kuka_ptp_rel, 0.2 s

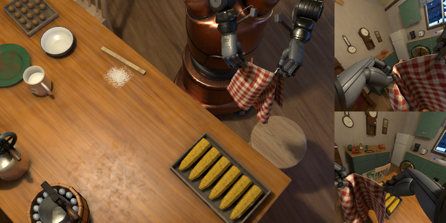R joints -2 5 26 106 127 -31 -90, 506 -46 1298, 31 54 -78, 91 -41 7, 0, tips 13 37 104, 19 42 106, 4 39 106, -11 38 102. L joints 11 6 27 110 147 -8 -134, 528 70 1281, 33 -51 -79, -94 -9 -33, 0, tips 12 -36 103, 17 -47 105, 4 -48 104, -10 -46 101. Torso joints 158. Camera 1134 -296 2418, -39 0 -92, 3 100 -1

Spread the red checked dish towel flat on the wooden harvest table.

R: PTP_REL {A1 -0.30, A2 0.17, A3 0.67, A4 -1.36, A5 1.31, A6 -2.35, A7 -3.03}
R: GRIP(0.4)
L: PTP_REL {A1 17.75, A2 1.63, A3 17.98, A4 -0.53, A5 10.02, A6 -0.54, A7 -12.08}
